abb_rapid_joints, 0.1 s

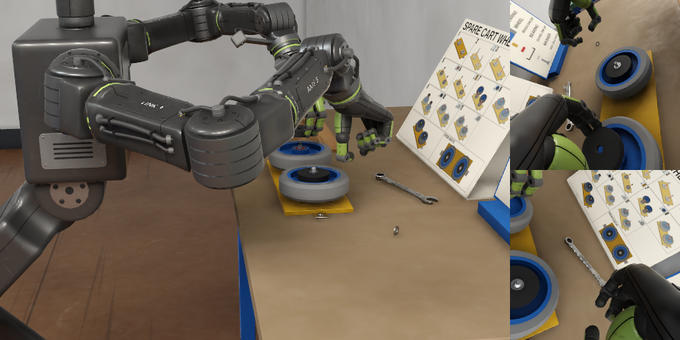R joints 84 53 -73 111 80 -67 19, 487 -147 90, 1 1 -100, 76 65 2, 13, tips 17 27 106, 17 67 108, 6 43 75, -10 40 66, -21 39 59. L joints 95 52 -86 118 93 -59 7, 425 102 88, -1 0 -100, -50 87 1, 51, tips 15 -14 125, 24 -80 125, 6 -80 125, -10 -43 56, -22 -42 51. Torso joints 333. Base. Camera 200 -1458 508, 8 95 -31, 100 -9 -2
T_ROB_R: MoveAbsJ [84.3,52.8,-72.8,111.4,79.7,-66.8,18.6], vmax, fine, tool0;
T_ROB_R: g_MoveTo 12.7;
T_ROB_R: Set_thumb [16.8,27.3,106.1];
T_ROB_R: Set_index [17.2,66.7,108.0];
T_ROB_R: Set_middle [6.3,43.3,74.6];
T_ROB_R: Set_ring [-9.8,40.1,66.0];
T_ROB_R: Set_little [-21.2,39.2,59.5];
T_ROB_L: MoveAbsJ [94.7,52.3,-85.5,117.7,92.9,-59.3,7.0], vmax, fine, tool0;
T_ROB_L: g_MoveTo 51.4;
T_ROB_L: Set_thumb [14.8,-13.5,124.6];
T_ROB_L: Set_index [23.7,-80.3,125.3];
T_ROB_L: Set_middle [6.0,-79.6,125.4];
T_ROB_L: Set_ring [-10.1,-43.3,55.9];
T_ROB_L: Set_little [-22.1,-42.2,50.7];
Set_torso [332.9];
Set_base [0.0,0.0,0.0];

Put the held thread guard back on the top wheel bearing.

T_ROB_R: MoveAbsJ [81.9,58.5,-71.0,107.3,85.3,-65.0,6.8], vmax, fine, tool0;
T_ROB_R: Set_thumb [16.7,27.1,106.1];
T_ROB_R: Set_index [17.0,66.7,107.9];
T_ROB_R: Set_ring [-9.8,40.1,66.1];
T_ROB_R: Set_little [-20.9,38.8,58.9];
T_ROB_L: MoveAbsJ [94.7,52.3,-85.4,117.5,93.2,-59.3,6.8], vmax, fine, tool0;
T_ROB_L: g_MoveTo 36.9;
T_ROB_L: Set_thumb [15.4,-26.4,123.5];
T_ROB_L: Set_index [23.0,-73.8,124.6];
T_ROB_L: Set_middle [6.0,-74.1,124.4];
T_ROB_L: Set_ring [-10.3,-43.1,55.7];
T_ROB_L: Set_little [-21.6,-41.8,51.0];
Set_base [-0.1,0.1,0.0];
